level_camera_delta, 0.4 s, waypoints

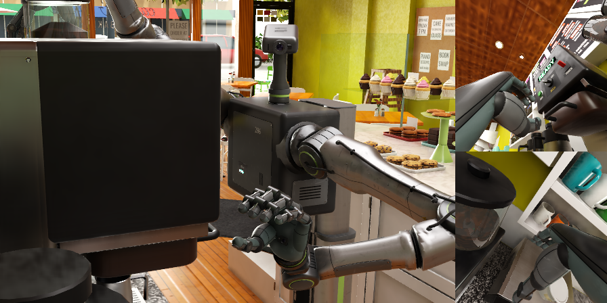R -395 42 1254, 0 100 0, -92 0 -40, 114, tips 18 -13 147, 25 124 148, 5 125 149, -15 125 145, -33 123 122. L 31 306 852, -59 -13 -80, -24 97 2, 38, tips 18 -28 148, 25 -84 149, 5 -84 149, -15 -85 145, -33 -87 130. Camera 612, 0 21 98, 100 -1 0

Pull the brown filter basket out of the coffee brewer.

R500500500 L482526530461533523501t500500500m500499500r500501500l500500500
